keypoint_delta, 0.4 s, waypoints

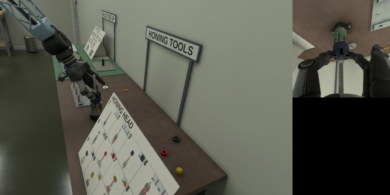R -224 431 791, 52 85 4, -4 -3 100, 46, tips 0 -37 176, 30 102 174, 0 33 178, -30 98 176. Camera 580, 4 48 88, 100 -9 0

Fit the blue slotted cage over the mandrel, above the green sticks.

R499516500499499515500500486t500520495i500506496m500470490r500500500
